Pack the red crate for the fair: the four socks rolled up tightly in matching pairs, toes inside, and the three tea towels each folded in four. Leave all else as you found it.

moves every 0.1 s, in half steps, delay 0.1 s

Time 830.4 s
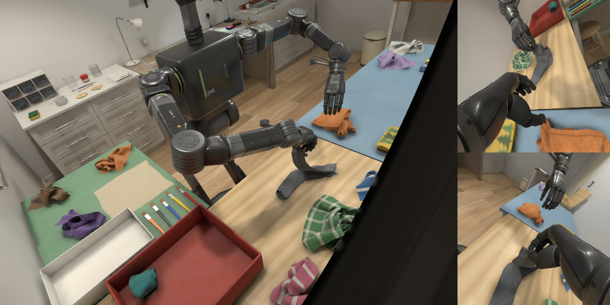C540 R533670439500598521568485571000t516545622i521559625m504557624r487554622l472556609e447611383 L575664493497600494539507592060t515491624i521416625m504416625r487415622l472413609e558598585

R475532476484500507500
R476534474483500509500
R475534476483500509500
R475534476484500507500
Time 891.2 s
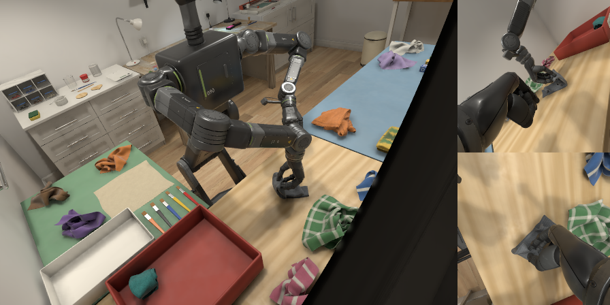C540 R512690422431572508571570491003t516540623i521558625m504557625r487553622l472555609e464602392 L528677463498586450503550586000t521456580i518452625m506456574r490460566l478462560e559622576

R504500498501504505500m500497499
R509504496503506511500
R514506497503508518500
R516508496504508521500
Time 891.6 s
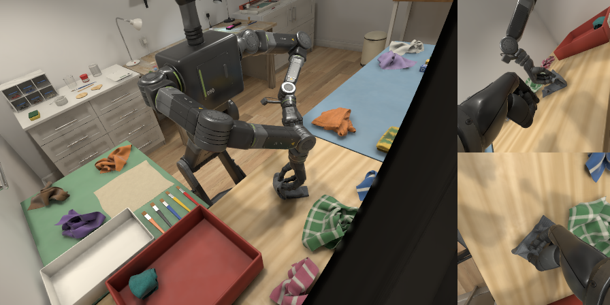C540 R514691421427568511567574490003t516540623i521557625m504557625r487553622l472555609e466604394 L528677463498586450503550586000t521456580i518452625m506456574r490460566l478462560e559622576

R519510495503510523500
R517510494504512521500
R516510493502510515500e527542540
R514512492501508510500e517538534
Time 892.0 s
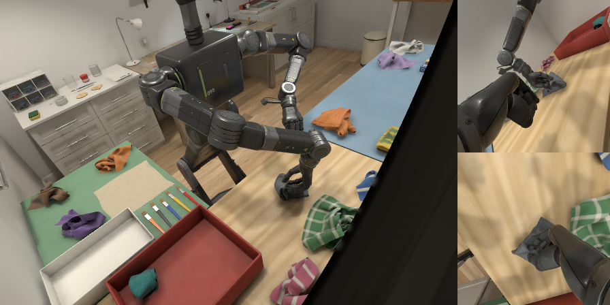C540 R518693421419555519553584487002t516540623i521557625m504557625r487553622l472555609e473611402 L528677463498587450503550586000t521456580i518452625m506456574r490460566l478462560e559622576

R510514495501508505500e516532528
R508510495502506504500e515526525
R505508496501504503500e508522521
R504506498499502502500
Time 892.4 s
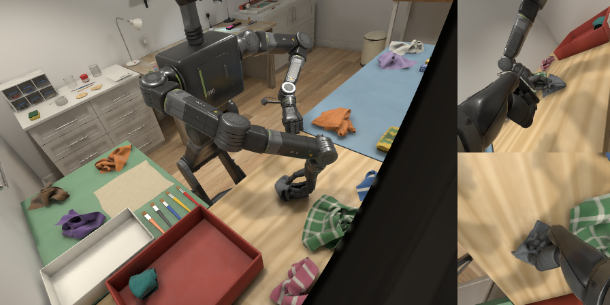C540 R520695420417550524549586486002t516540623i521557625m504557625r487553622l472555609e476618408 L528677463498587450503550586000t521456580i518452625m506456574r490460566l478462560e560622576

hold
R497498501500500500500
hold
hold
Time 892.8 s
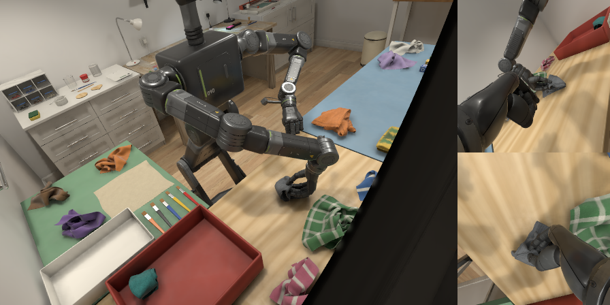C540 R521696419417550525548587486002t516540623i521557625m504557625r487553622l472555609e477619410 L528677463498587450503550586000t521456580i518452625m506456574r490460566l478462560e560622576

hold
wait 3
R497498501498500492500e485500479
R498498499496500484500t500506498i500495498m500498499r500502500l500502500
R498498496494502480500t500499501i500499500m500500501r500505500l500504500
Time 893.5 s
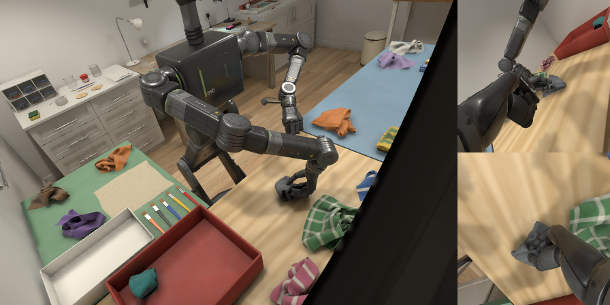C540 R521696420418552524550586485002t516540623i521557625m504557625r487553622l472555609e476619409 L528677463498586450503550586000t521456580i518452625m506456574r490460566l478462560e560622576

R498498499493502477500t499493501i500503500m500503500r500508500l500506500
R497498501494500475500t499493501i500504500m500504500l500506500
R497496501493500473500t499494501m500503500
R497494501491500469500t500495500i500504500m500504500r500504500l500505500
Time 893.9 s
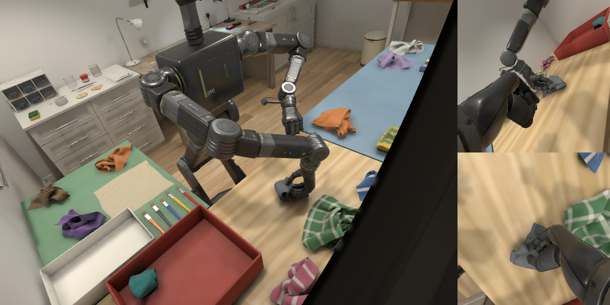C540 R521697419428566522563576481010t515534624i521559625m504560625r487560622l472561609e469616399 L528677463498586450503550586000t521456580i518452625m506456574r490460566l478462560e560622576

R497496501490500466500t500497500
R498496499490500466500t500497500i500504500m500504500r500505500l500505500
R496496500490500466500
R497496501492500467500t500496500i500505500m500505500r500505500l501505500
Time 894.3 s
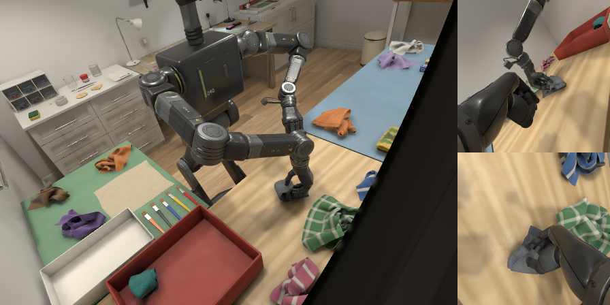C540 R522697419445582516579557476019t515530624i521564625m504564625r487564622l472566609e460613391 L528677463498586450503550586000t521456580i518452625m506456574r490460566l478462560e560622576

R497496501491500469500t500497500i500502500m500502500r500502500l501502500
R497496501491500469500t500495500i500505500m500505500r500505500l500505500
R497494501490500466500t500497500i500502500m500502500r500502500l500502500
R497496501491500469500t500494500i500506500m500506500r500506500l500506500
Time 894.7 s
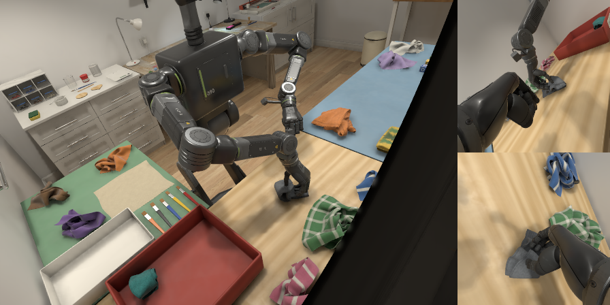C540 R523696419467594510590535473026t515526624i521568625m504568625r487568622l473570609e452612386 L528677463498586450503550586000t521456580i518452625m506456574r490460566l478462560e560622576

R497496501493500473500i500504500m500504500
R498498499496500484500
R498498499
hold
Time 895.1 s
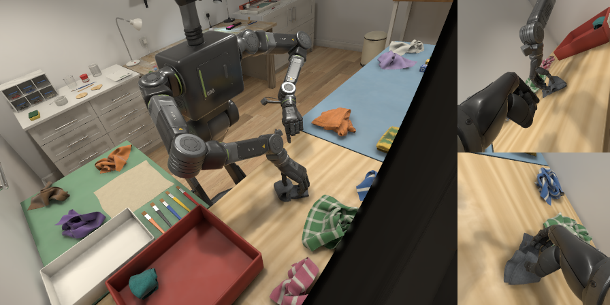C540 R523696419485599505595516471037t514521624i521573625m504573625r487574622l473576610e445614383 L528677463498586450503550586000t521456580i518452625m506456574r490460566l478462560e560622576

hold
R497492498499500497500t501497500i500503500m500503500r500502500l500502500
R496484500499500495500
R495476501498500492500t500495500i500505500m500505500r500504500l500505500
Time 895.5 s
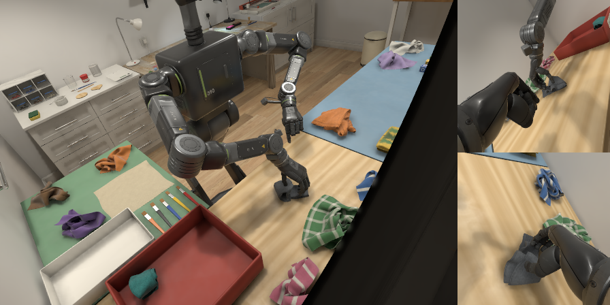C540 R523696419486599504595515471039t515520624i521574625m504574625r487574622l473576610e445614383 L528677463498586450503550586000t521456580i518452625m506456574r490460566l478462560e559622576

R492474502496500491500t500498500i500502500m500502500l500502500
R487476502495500485500t500495500i500504500m500504500r500505500l500505500
R484480504495500478500t500498500i500502500m500502500r500503500l500502500
R477484507492500474500t500494500i500505500m500505500r500505500l500505500
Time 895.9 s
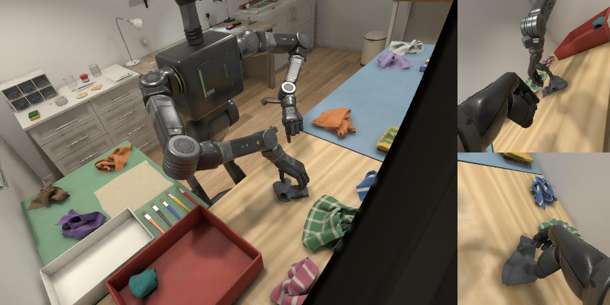C540 R522691419494600501595507471047t515516624i521578625m504578625r487579622l473580610e441613381 L528677463498586450503550586000t521456580i518452625m506456574r490460566l478462560e559622576

R469486509493500473500t500498500i500502500m500502500r500502500l500502500
R466490510492500474500t500495500i500505500m500505500r500505500l500503500e450524493
R467494508493500477500t500496500l500503500
R474496508495500481500
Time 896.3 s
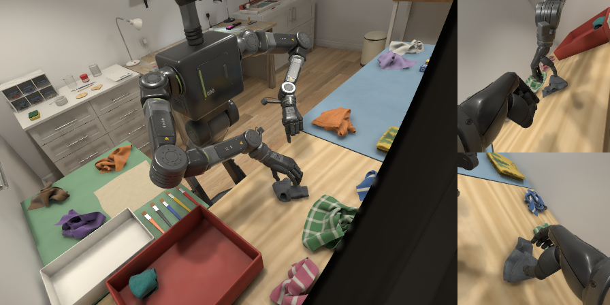C540 R517688420513599496595486471055t515512624i521582625m504582625r487583622l472585610e431619379 L528677463498586450503550586000t521456580i518452625m506456574r490460566l478462560e559622576

R480498506497500486500
R489498503
hold
hold
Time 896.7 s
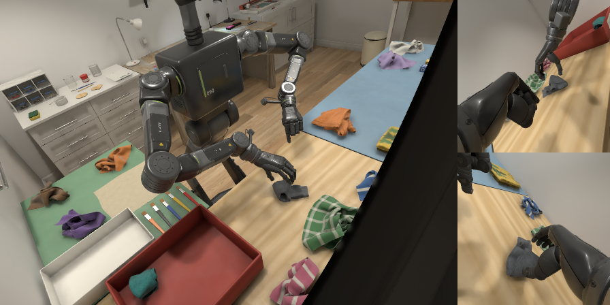C540 R513687422523597493593476472062t515508624i521585625m504585625r487586622l472588610e424623380 L528677463498586450503550586000t521456580i518452625m506456574r490460566l478462560e559622576

R498500499
Ri500501500m500501500l500501500
R496500500499496497500
R494502499500490496500
R493508496500482493500
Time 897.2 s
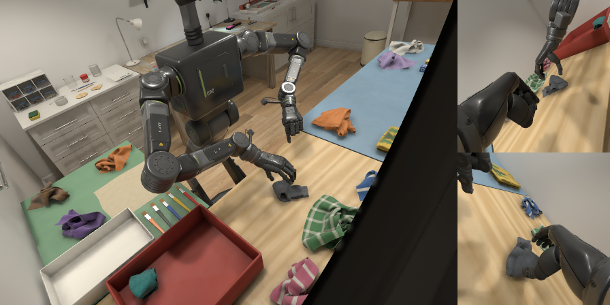C540 R513687422524597493593475473062t515508624i521585625m504586625r487586622l472589609e424623380 L528677463498586450503550586000t521456580i518452625m506456574r490460566l478462560e559622576

R492512493498478492500l500501499
R491516495499476490500
R492518498499474490500l500502499
R495522497500478493500
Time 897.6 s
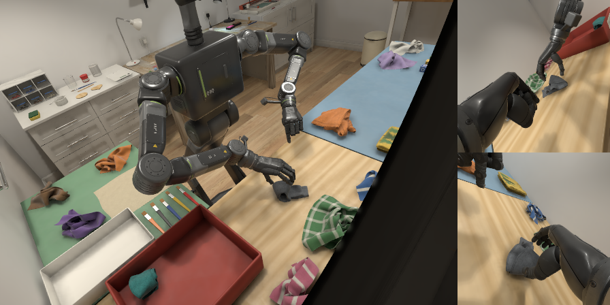C540 R512690421530595496594470487063t515508624i521586625m504586625r487586622l473587610e417623379 L528677463498586450503550586000t521456580i518452625m506456574r490460566l478462560e559622576

R497524498500486496500l499503499
R498528499e498512503
R500526500500498500500
R500524500
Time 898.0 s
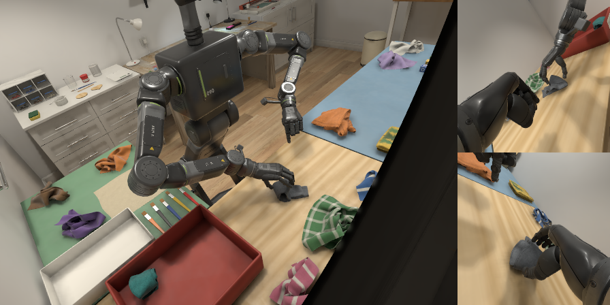C540 R512695421534594499594466498063t515508624i521586625m504586625r487586622l473586610e414625380 L528677463498586450503550586000t521456580i518452625m506456574r490460566l478462560e559622576

R498518499t500502500i500498500m500498500r500498500l500502499
R501508498t501506500i500496500r500494500l500496499
R503502499499500497500t501512500i500494500m500497500l500496499
R503500499500500496500t501516499i499492500m500496500r500495500l499495499
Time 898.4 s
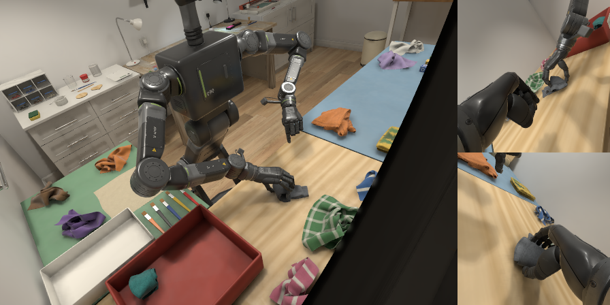C540 R512699421533594499594467498060t515510624i521584625m504585625r487584622l473586610e415627380 L528677463498586450503550586000t521456580i518452625m506456574r490460566l478462560e560622576

R501500498500500496500t500514498i499492499m500495499r500496500l499497499
R501500498500500496500t500511498i500491499m500493499r500494500l500495500
R501500498500500496500m500493500r500493500l500494500
R503500499500500496500t500501500r500494500l500494500
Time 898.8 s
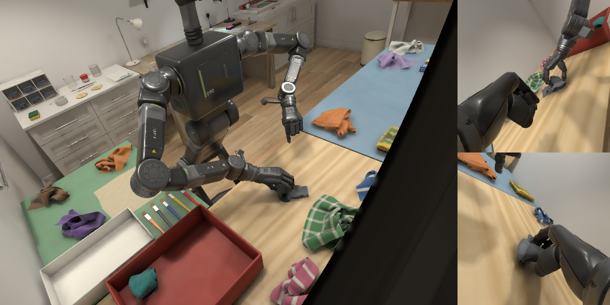C540 R513700421536593499593464498036t516526623i521574624m504579624r487577622l472579609e413629381 L528677463498586450503550586000t521456580i518452625m506456574r490460566l478462560e560622576

R503500499499500495500t500499501r500495500l500494500
R502500501499500495500t500498501i500499501m500498500r500495500l500495500
R501500498501500494500t500500501i500498501m500498500
R501498498501500494500t500502500i500497500m500497500l500498500
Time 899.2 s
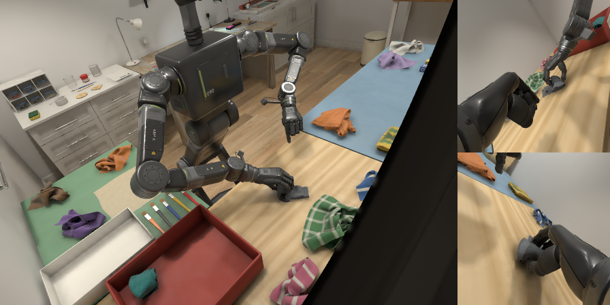C540 R513700421539592499592461499031t516527623i521571624m504574625r487570622l472572609e412632382 L528677463498586450503550586000t521456580i518452625m506456574r490460566l478462560e560622576

R500500500499500495500t500504500i500496500m500497500r500498500l500498500
R503500499499500495500t500508498i500495499m500496499r500497500l500497500
R503500499500500496500t500508498i500495499m500496499
R501500498501500494500t500509498i500495499m500496500r500497500l500497500
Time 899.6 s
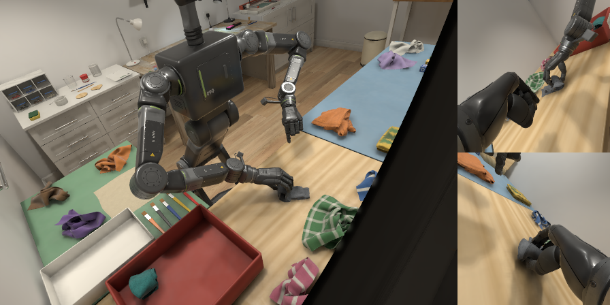C540 R514700421543590499590457499024t516530623i521567625m504570625r487567622l472569609e410634384 L528677463498586450503550586000t521456580i518452625m506456574r490460566l478462560e560622576

R500500500500500493500i500496499m500497500
R500500500500500493500t500505499i500496500m500497500r500498500l500498500
R500498500500500493500t500505499i500496500m500497500r500497500l500498500
Rm500497500l500497500
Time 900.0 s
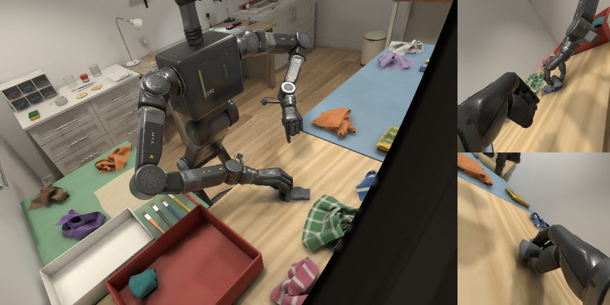C540 R514700421547588499588453499013t516537622i521563624m504567624r487564622l472566609e408637385 L528677463498586450503550586000t521456580i518452625m506456574r490460566l478462560e560622576

Rt500502500r500497500
Rt500500501i500498500r500497500l500497500
R501500498t500498501i500499500
Rt500498501r500498500
Rr501498500l500498500
Rt500498500m500499500
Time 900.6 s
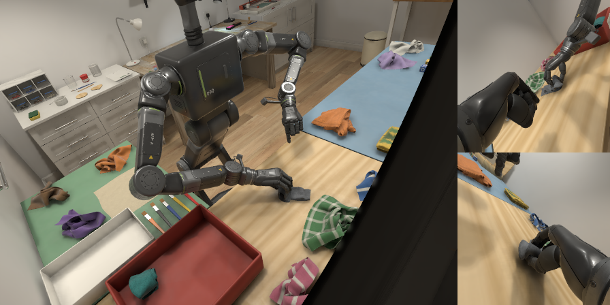C540 R515700421549587499587451499014t515534624i521562625m504564625r487559622l472561609e407638386 L528677463498586450503550586000t521456580i518452625m506456574r490460566l478462560e560622576

hold
Rt500499500
hold
Rt500499500i499500500
R501500498
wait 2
Ri501500500
hold
R500498500502500501500l500501500
R500496500501500505500t500498501i500502501m500501501r500503500l500504500
R500496500500500507500t499494501i500506501m500505501r500509500l500509500
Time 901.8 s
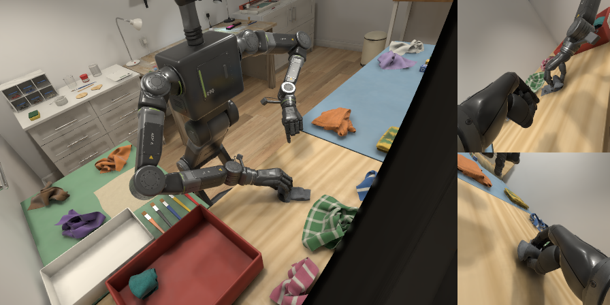C540 R515700421549587499587451499017t516531624i521562625m504564625r488559622l472560609e407638386 L528677463498586450503550586000t521456580i518452625m506456574r490460566l478462560e560622576

Rt499494500i500506500m500505500r500509499l500509500
R498498499500500504500t500495500i500505500m500505500r500509500l501508500
R498496499500500504500t500495500i500505500m500504500r500507500l501507500
R498496499500500504500i500503500
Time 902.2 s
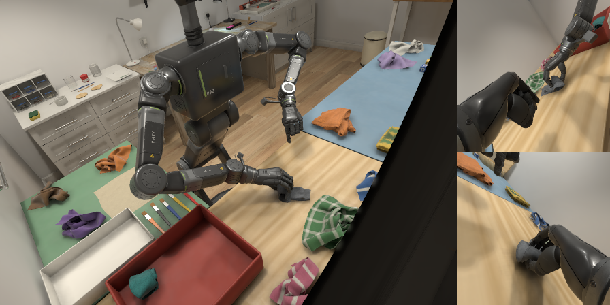C540 R515700421545589499589455499028t515525624i521568626m504569625r488568621l472570609e409635384 L528677463498586450503550586000t521456580i518452625m506456574r490460566l478462560e560622576

R497496501t500495500i500505500m500505500r500505500l500505500
R497496498501500503500
R497496498t500495500i500505500m500505500r500505500l500505500
R496496500501500503500
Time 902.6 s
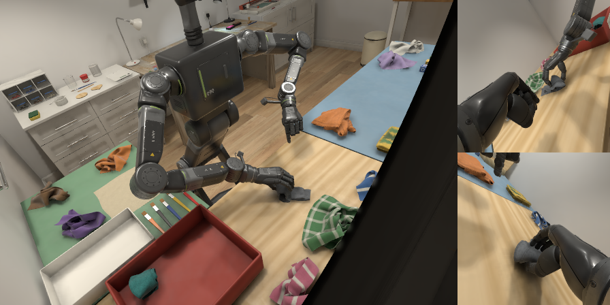C540 R514699421543590499590457499038t515520624i521574626m504574625r488574622l473576609e410633383 L528677463498586450503550586000t521456580i518452625m506456574r490460566l478462560e560622576

R493494500500500504500t500495500i500505500m500505500r500505500l500505500
R491492499500500504500t500496500
R491492499500500504500t500495500i500505500m500505500r500505500l500505500
R491494499r500503500l500503500
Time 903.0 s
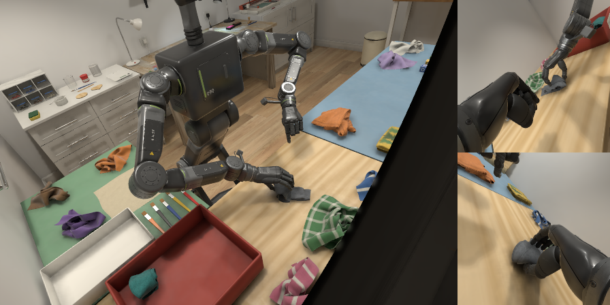C540 R513698421541591499591459499048t515515624i521579626m504579625r488579622l473581609e411631382 L528677463498586450503550586000t521456580i518452625m506456574r490460566l478462560e560622576

R491492499501500503500t500495500i500505500m500505500r500505500l500504500
R488492500501500505500l500503500
R485494498500500507500
R484494500499500509500
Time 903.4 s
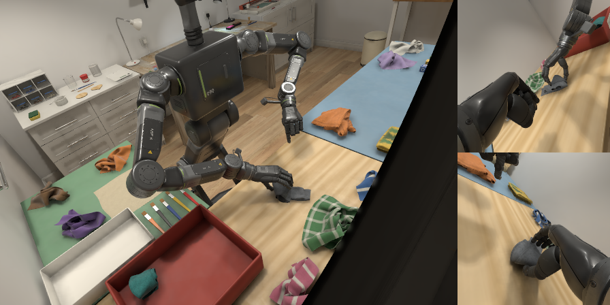C540 R511697421538593499593462499058t515510624i521584626m504584625r488584622l472586609e410629381 L528677463498586450503550586000t521456580i518452625m506456574r490460566l478462560e560622576

R484494500501500510500
R484494500501500510500e509472489
R483496501500500512500
R484496500500500512500t500502500r500498500l500498500
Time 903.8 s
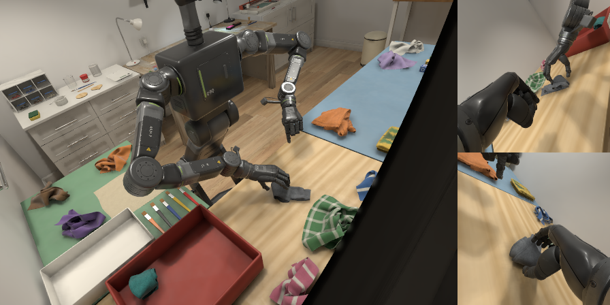C540 R507696421531595500595469498060t515509624i521585626m504585625r488585622l472587609e411624379 L528677463498586450503550586000t521456580i518452625m506456574r490460566l478462560e560622576

R486500501500500512500t501507500i500498500m500498500
R487504499501500514500t500502500i500499500
R487506499501500514500t500504500i500499500
R487504499501500514500t500498500i500499500m500499500
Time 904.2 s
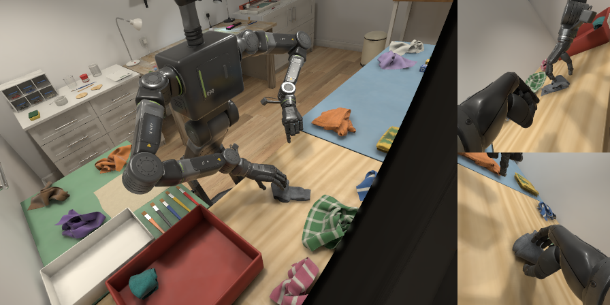C540 R504696421522597500597478498055t515514624i521583626m504584625r488583622l472585609e413619378 L528677463498586450503550586000t521456580i518452625m506456574r490460566l478462560e560622576

R486504501500500516500
R488504500501500522500
R493504500501500529500
R497504498499500525500
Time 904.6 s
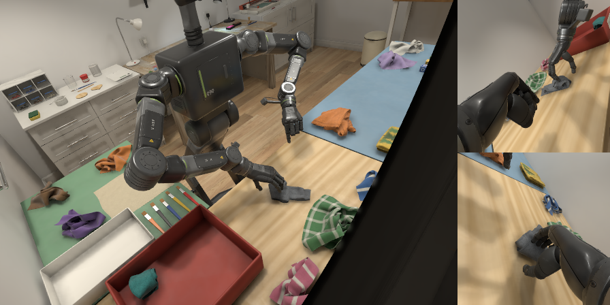C540 R500697421510599500599490498055t515512624i521583626m504583625r488583622l472585609e418614376 L528677463498586450503550586000t521456580i518452625m506456574r490460566l478462560e560622576

R498500499499500513500
hold
hold
hold
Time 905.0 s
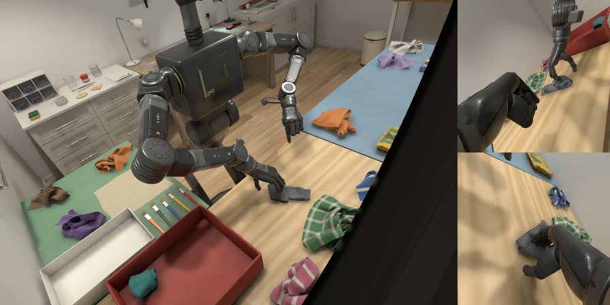C540 R500698421498600500600502498056t515512624i521583626m504583625r488583622l472585609e425609376 L528677463498586450503550586000t521456580i518452625m506456574r490460566l478462560e560622576

R498500499
hold
R498500499
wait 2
R498494499499500497500t500502500m500499500r500495500l500496500
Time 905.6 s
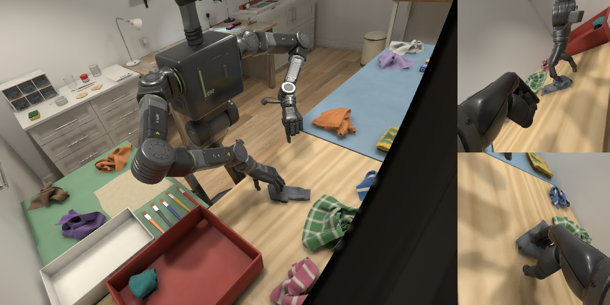C540 R499698421498600500600502498056t515512624i521583626m504583625r488583622l472585609e425609376 L528677463498586450503550586000t521456580i518452625m506456574r490460566l478462560e560622576

R498488499500500496500t500507500i500497500m500498500r500494500l500494500
R500480500501500491500t500501500i500499500m500499500r500497500l500497500
R503476499500500488500t500506500i500497500m500498500r500497500l500497500
R504476498499500486500t500501500m500497500r500499500l500499500
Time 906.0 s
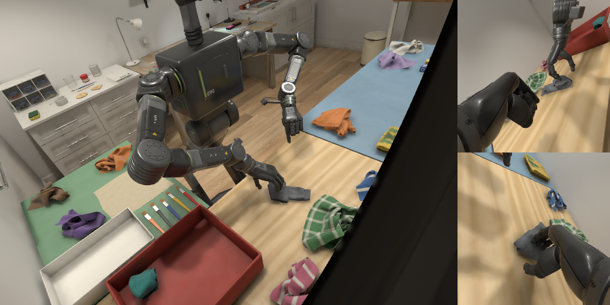C540 R500695421503600500600497498051t515516624i521581626m504581626r488579622l472580609e422609376 L528677463498586450503550586000t521456580i518452625m506456574r490460566l478462560e560622576

R507478500500500484500t500502500m500499500r500497500l500497500e475508499
R510482499500500481500t500507499i500495499m500497499r500497500l500497500e476514502
R514482499500500481500t500499500i500498500m500498500r500501500l500501500
R512486500499500486500
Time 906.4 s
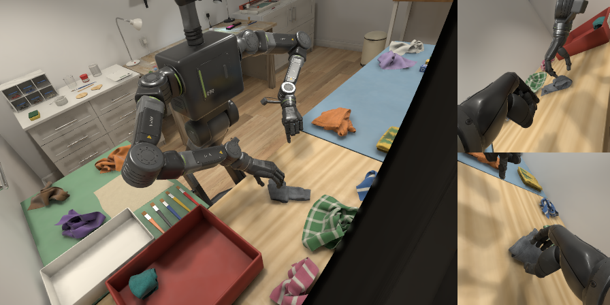C540 R502691421515599499599485498043t515520624i521577625m504579625r488576622l472577609e417611376 L528676463498586450503550586000t521456580i518452625m506456574r490460566l478462560e560622576

R507492500499500490500
R504496498
R501498498501500498500
R501498498501500498500
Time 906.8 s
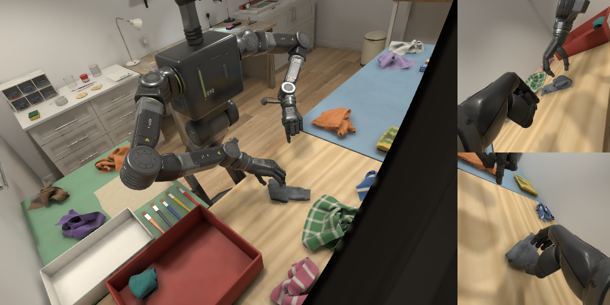C540 R504689421521598499598479498046t515517624i521578626m504578626r488578622l472580609e414613376 L528677463498587450503550586000t521456580i518452625m506456574r490460566l478462560e559622576

hold
hold
R509500496501502505500t500502500i500497500m500497500r500497500l500498500
R523502493502506513500t500504500m500498500l500497500
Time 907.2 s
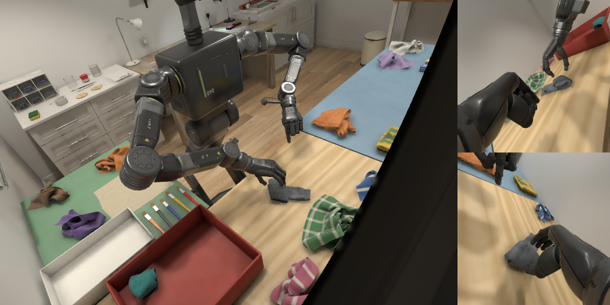C540 R504689421521598499598479498046t515517624i521578626m504577626r488578622l472580609e414614376 L528677463498586450503550586000t521456580i518452625m506456574r490460566l478462560e559622576

R536502487501510517500t500502500m500498500l500499500
R543504484503514523500t500503500i500497500m500499500l500499500
R540508484502516527500t499500500i500499500
R535512488501516529500t500499500
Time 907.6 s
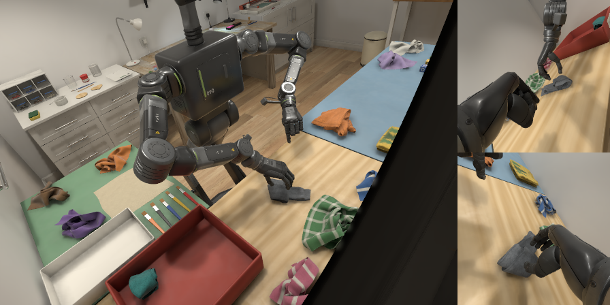C540 R511690418507600500599493490039t515520624i521574626m504575625r488575622l472578609e426609376 L528677463498587450503550586000t521456580i518452625m506456574r490460566l478462560e559622576

R523514493502512527500t500499500e572464516
R512518496503508523500e556474515
R505524496501506517500e537494513
R499530497502502513500e524508510
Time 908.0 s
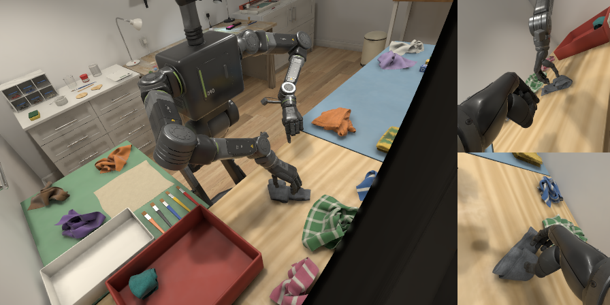C540 R515694417489599502598511482040t515519624i521574626m504575625r488575622l472577609e441602379 L528677463498586450503550586000t521456580i518452625m506456574r490460566l478462560e560622576

R498526499502500508500e518510509
R498520499501500505500t500503500i500497500m500497500r500497500l500498500e515506507
R497510501501500503500t500504500m500499500r500493500l500493500e511500504
R495504501501500503500t501508499i500495499m500498499r500493500l500493500e508496502
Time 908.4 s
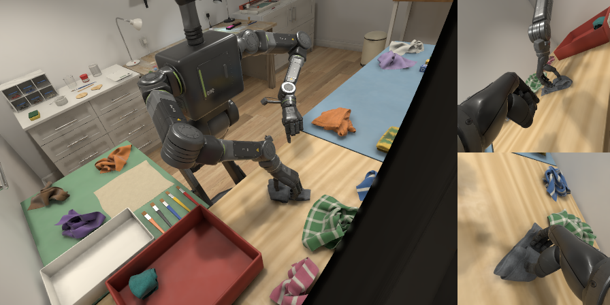C540 R515700417483598503597518481038t515520624i521572626m504573625r488574622l472576609e446603381 L528677463498586450503550586000t521456580i518452625m506456574r490460566l478462560e559622576

R495498501500500504500t500504500i500497500m500496500r500497500l500498500e503498502
R496498500501500505500i500497500m500498500r500496500l500496500e502498501
R494500499501500505500t500506499i500496499m500497500l500496500e508490502
R494500499501500505500t501512497i499492498m500496499r500495500l500494500e508492502
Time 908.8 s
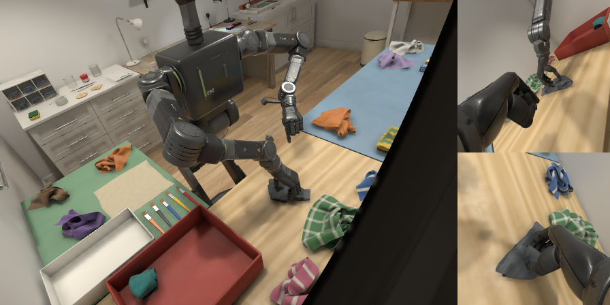C540 R514700417479598504596521481030t515525624i521568626m504570625r488568622l472570610e447603382 L528677463498586450503550586000t521456580i518452625m506456574r490460566l478462560e559622576

R495496501501500505500t501512497e502500501
R495498501500500507500i500495499m500496499r500497500e502504501
R494500499500500507500t500504499i500497500r500498500l501498500
R496498500501500505500t500503500i500497500m500497500r500498500l500498500
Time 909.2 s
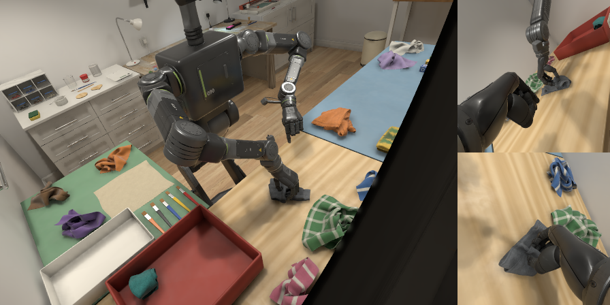C540 R513700417475597504595526481012t516536622i521561624m504566624r488563622l472565610e448602382 L528677463498586450503550586000t521456580i518452625m506456574r490460566l478462560e559622576

R496496500501500505500r500498500l500497500
R493496500502500508500t500503500i500497500m500498500r500497500
R490494501502500508500t500504500i500497500m500497500r500497500l500497500
R490494501502500508500t500504499r500497500
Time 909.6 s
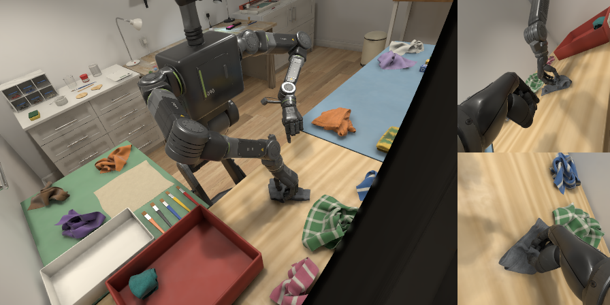C540 R512699417470595506593531482008t516538622i521559624m504564624r488560622l472562609e449601383 L528677463498586450503550586000t521456580i518452625m506456574r490460566l478462560e560622576

R492494502t500504499i500496499m500497500r500497500l500497500
R496496500t500505499i500495499m500497500r500497500l500497500
hold
Ri500495499m500498500
Rt500506498i500494498m500497499r500498500l501498500
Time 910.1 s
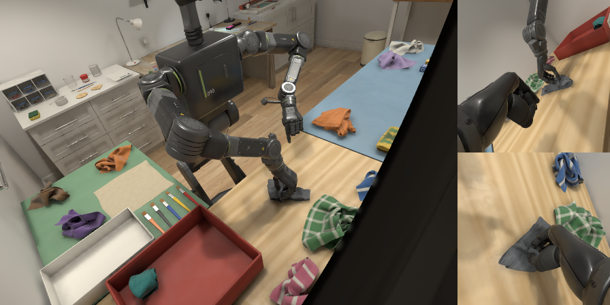C540 R511699418467594506592534482004t516539623i521557625m504559625r488556622l472558610e450600383 L528677463498586450503550586000t521456580i518452625m506456574r490460566l478462560e560622576

hold
Rt500507498r500498500l500498500
hold
hold
Rm500498500
Ri499494499r500499500l500499500
hold
Rt500507497i499493498m500498499
Rt500508497m500497499r500499500l500499500
Ri500493497
Ri500493498
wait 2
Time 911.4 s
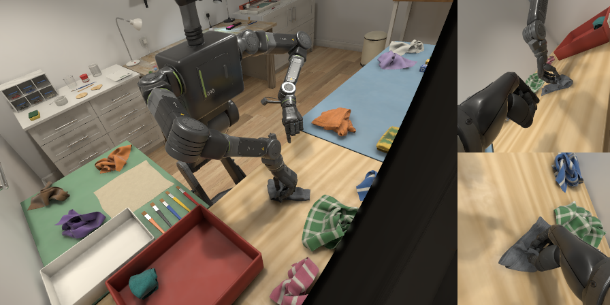C540 R511699418467594506592534482002t516539623i521556625m504557624r488553622l472554610e450600383 L528677463498586450503550586000t521456580i518452625m506456574r490460566l478462560e560622576

R497494498501500505500
R497490498503500511500r500499500
R497486498503500518500
R496482500503500523500t501509497
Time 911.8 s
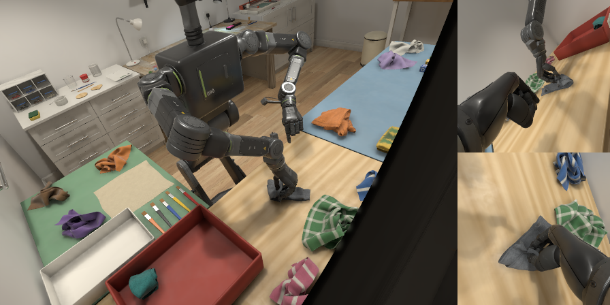C540 R511697417462592507590539482002t516539623i521556625m504557624r488552622l472554610e451599383 L528677463498586450503550586000t521456580i518452625m506456574r490460566l478462560e560622576

R496480500503500525500
R493480500505500526500
R490482501507500527500
R487482502506500529500l501499500
